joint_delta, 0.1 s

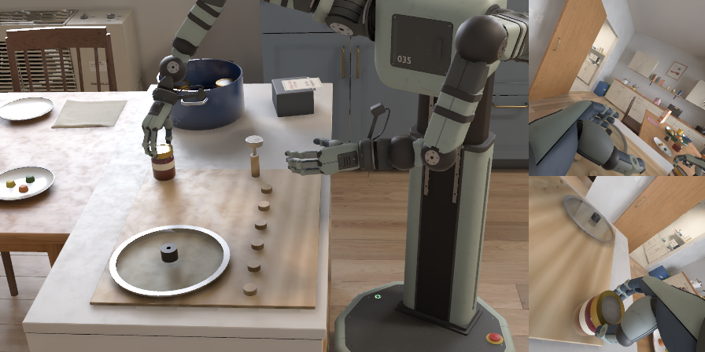R joints 136 56 -40 86 -35 -10 -55, 396 -573 889, 1 1 -100, 100 5 1, 50, tips 11 10 104, 20 72 105, 5 72 105, -8 36 47. L joints 112 1 10 103 -68 27 9, 487 -86 1053, -17 -98 -14, -98 17 -1, 71, tips 13 2 104, 18 -81 105, 3 -81 105, -11 -82 102. Torso joints 773. Base. Camera 1677 671 1792, -71 -51 -49, -56 82 -5

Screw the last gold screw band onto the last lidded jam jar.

R538456513621649692683485t505539487i498479497m500479494r500500500 L502499501501502501502500t500501500i500500500m500500500r500499500 B500500500
